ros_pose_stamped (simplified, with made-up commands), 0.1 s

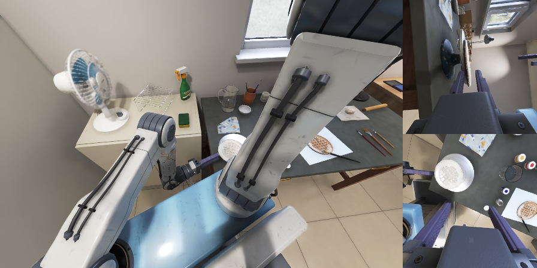R 429 -456 1092, 0 0 -100, 0 -100 0, 80. L 478 -256 834, -1 -100 1, 0 1 100, 23. Camera 227 -36 1428, 55 -30 -78, -48 -88 0
right_pose: {position: {x: 0.4291, y: -0.4560, z: 1.0915}, orientation: {x: 1.000, y: 0.000, z: 0.000, w: 0.000}}
right_gripper: {position: 0.0800}
left_pose: {position: {x: 0.4779, y: -0.2555, z: 0.8342}, orientation: {x: 0.705, y: -0.005, z: -0.003, w: 0.709}}
left_gripper: {position: 0.0230}

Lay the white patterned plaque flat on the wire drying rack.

right_pose: {position: {x: 0.4291, y: -0.4559, z: 1.0918}, orientation: {x: 1.000, y: 0.000, z: 0.000, w: 0.000}}
left_pose: {position: {x: 0.4769, y: -0.2729, z: 0.8279}, orientation: {x: 0.706, y: -0.005, z: -0.003, w: 0.708}}
